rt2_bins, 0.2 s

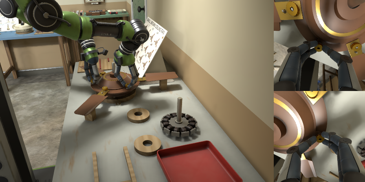R 473 -62 87, 5 -4 -100, 79 -61 6, 11, tips 0 -15 145, 12 14 146, -12 14 146. L 332 32 88, -2 6 -100, 33 -94 -6, 11, tips 0 15 144, 12 -13 146, -12 -14 146. Base. Camera 312 -995 526, 19 87 -45, 97 -23 -4

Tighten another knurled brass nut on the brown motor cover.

0 128 128 128 128 127 39 255 128 129 127 128 128 128 128 128 128 128 128 128 128 128 41 255 128 128 128 128 128 128 128 128 128 128 128 128
